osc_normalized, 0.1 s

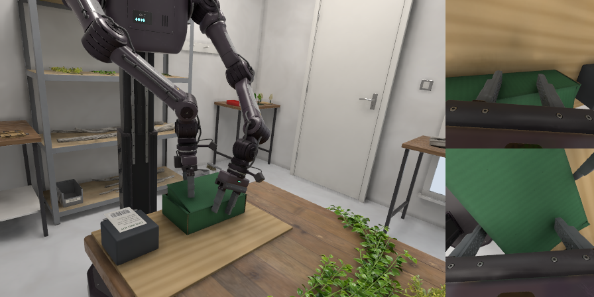R 369 62 105, 13 2 -99, 96 -26 12, 110. L 481 134 66, 9 -40 -91, 21 -89 41, 55. Base. Camera 1177 -292 517, -82 49 -29, 49 87 7

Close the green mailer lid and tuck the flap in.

[-0.003, -0.016, -0.017, -0.010, 0.000, 0.071, -1.00, 0.000, 0.000, 0.000, 0.000, 0.000, 0.000, 0.00, 0.000, 0.000, 0.000]
